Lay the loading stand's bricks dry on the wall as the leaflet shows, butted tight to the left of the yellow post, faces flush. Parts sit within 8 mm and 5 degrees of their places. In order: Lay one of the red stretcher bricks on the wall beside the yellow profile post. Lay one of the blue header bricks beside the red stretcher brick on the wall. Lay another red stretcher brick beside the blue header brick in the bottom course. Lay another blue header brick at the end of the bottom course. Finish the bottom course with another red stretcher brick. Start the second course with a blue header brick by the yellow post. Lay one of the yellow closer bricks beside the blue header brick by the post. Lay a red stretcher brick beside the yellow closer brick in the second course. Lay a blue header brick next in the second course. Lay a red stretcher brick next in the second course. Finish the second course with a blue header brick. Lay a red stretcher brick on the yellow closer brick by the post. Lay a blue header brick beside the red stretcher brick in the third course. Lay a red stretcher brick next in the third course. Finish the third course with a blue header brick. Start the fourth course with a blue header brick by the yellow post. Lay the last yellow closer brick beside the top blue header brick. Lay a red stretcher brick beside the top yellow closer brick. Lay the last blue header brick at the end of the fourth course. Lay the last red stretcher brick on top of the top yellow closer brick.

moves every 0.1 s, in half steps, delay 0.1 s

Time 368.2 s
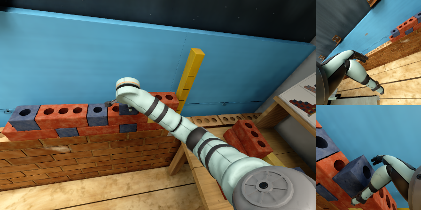C544 R488614372514597520476483596081t512480598i518601597m504599599e553600317 L380532199500600500559500419081t513510603i518411604m503410605e418528124 E463532

R578470462502512504500
R592480459504518506500
R600488461504524506500
R604492465504528506500e558526451
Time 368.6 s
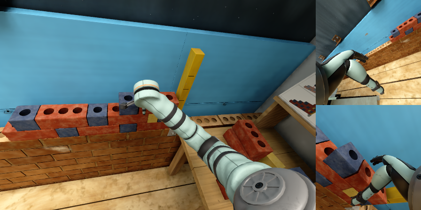C544 R505608364512597521486480597081t513479598i518599599m504599599e564604312 L380532199500600500559500419081t513510603i518411604m503410605e418528124 E463532

R607494471506530508500
R607492477506532508500
R607492481507534510500
R605492485507536510500e544512452
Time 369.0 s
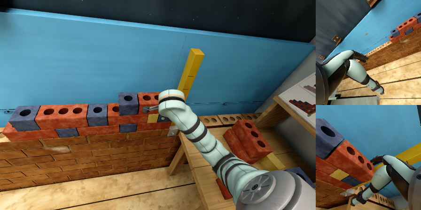C544 R528607360509597523510476597081t513479598i518599599m504599599e577610301 L380532200500600500559500419081t513510603i518411604m503410605e417528124 E463532

R601492487506536510500e540508456
R600494489508536510500e534508456
R598496491508536510500e530506456
R596496491506536510500e528502459
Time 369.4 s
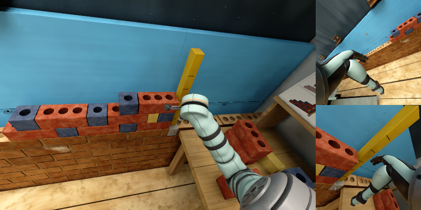C544 R550606358507596526537473589081t513479598i518599599m504599599e587611290 L380531199500600500559500419081t513510603i518411604m503410605e417528124 E463532

R594498491507536510500e524500461
R594500493508536510500e522500463
R594502493508536510500e522500465
R594504493508536510500e520500467
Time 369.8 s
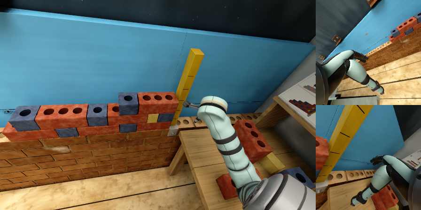C544 R570606358506595529561473575081t513479598i518599599m504599599e594612282 L380532200500600500559500419081t513510603i518411604m503410605e417528124 E463532

R594508495508536510500e518498467
R596512495506536510500e516496469
R598514493506534510500e517494471
R600518493508534510500e517496473
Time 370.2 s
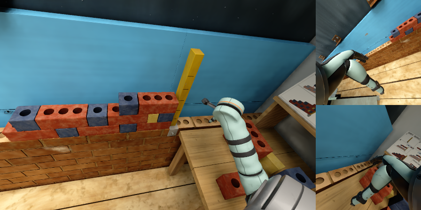C544 R591608358506594532581476554081t513479598i518599599m504599599e598611275 L380532200500600500559500419081t513510603i518411604m503410605e417528124 E463532

R602522495508536510500e515494475
R604526495508534510500e515492479
R604528495508532510500e517490481
R604532493506530508500e517488487
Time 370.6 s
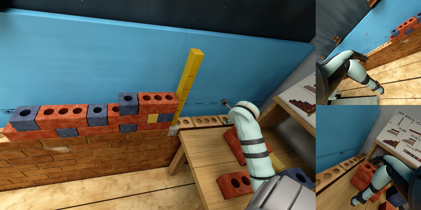C544 R613614358507593536593481531081t513479598i518599599m504599599e602610269 L380532200500600500559500419081t513510603i518411604m503410605e417528124 E463532

R604532493506528508500e517486489
R604532493506524506500e520482493
R600530493506520504500e522480495
R586526494504512502500e522480495
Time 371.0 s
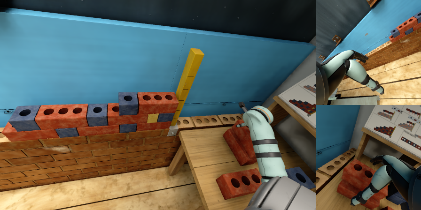C544 R636621359508592538598486512081t513479598i518599599m504599599e606606267 L380532200500600500559500419081t513510603i518411604m503410605e417528124 E463532

R570524492e520480495
R546520494e514486493
R524516495
hold
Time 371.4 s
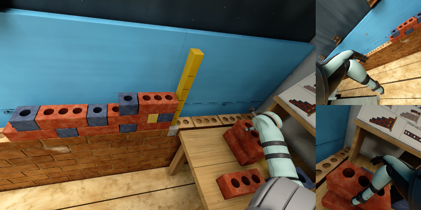C544 R649627358509592538599487508081t513479598i518599599m504599599e610602266 L380532200500600500559500419081t513510603i518411604m503410605e417528124 E463532

hold
R500498500
hold
hold
R500506498500502502500
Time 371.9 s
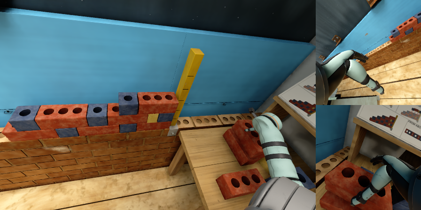C544 R649627358509592539599487508081t513479598i518599599m504599599e611602266 L380532200500600500559500419081t513510603i518411604m503410605e417528124 E463532

R500516498
R500530498
R500542498
R500544498
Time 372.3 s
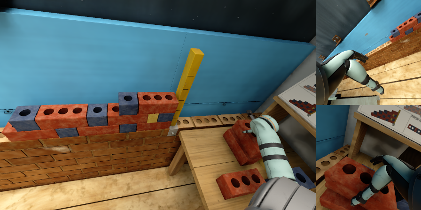C544 R649633358509592538599488507081t513479598i518599599m504599599e610603266 L380532200500600500559500419081t513510603i518411604m503410605e417528124 E463532

R500538498
R500526498
R500514498
hold
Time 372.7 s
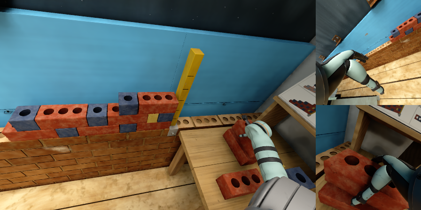C544 R649641358509592538599488507081t513479598i518599598m504599599e608605266 L380532200500600500559500419081t513510603i518411604m503410605e417528124 E463532

R502500500
Rt500502501m500498501
R500498498t500505502m500496503
hold
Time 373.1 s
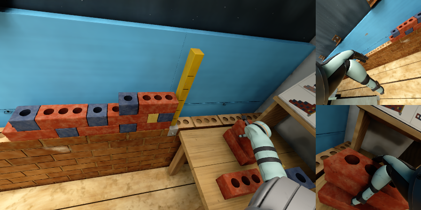C544 R649641358509592538599488507081t513480598i518600598m504598600e608605266 L380532200500600500559500419081t513510603i518411604m503410605e417528124 E463532

Rt500503502m500496503
Rm500495503
Rt500501501m500495503
Rt500497498m500495502
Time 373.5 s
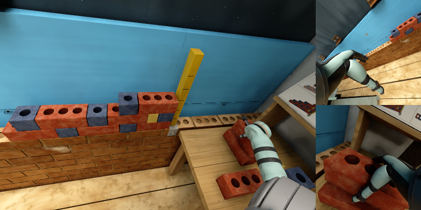C544 R649641358509592538599488507081t513484600i518600598m504593604e608605266 L380532200500600500559500419081t513510603i518411604m503410605e417528124 E463532

Rt500503501i499494502m500498500
Rt500518504i499485505m500492500
Rt501533505i499477506m500487501
Rt502534503i499477505m500487501
Ri499476505m500485501
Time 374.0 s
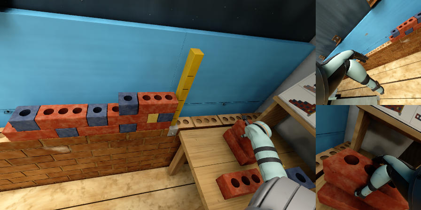C544 R649641358509592538599487507081t512495603i518593600m504589604e608605266 L380532200500600500559500419081t513510603i518411604m503410605e417528124 E463532

Rt501529501i499475506m500483502
hold
Ri498476505
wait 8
R498500500
